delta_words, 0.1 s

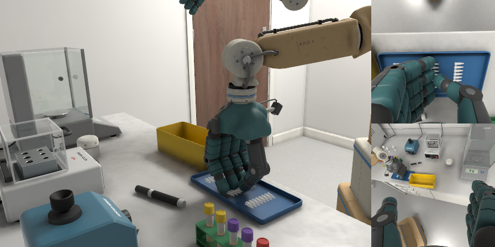R 75 -99 1217, -37 73 -57, -72 16 67, 156, tips 0 -96 181, 43 93 184, 14 93 184, -14 93 184, -43 93 184. L 106 333 670, -1 100 0, 55 1 -84, 0, tips 0 14 178, 43 -7 182, 14 -7 182, -14 -7 182, -43 -7 182. Camera 366, -1 28 96, 100 5 0

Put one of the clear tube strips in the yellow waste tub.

R left 1 L right 1 up 9 tipaway 0t500490496i500502499m500503499r500503499l500502499
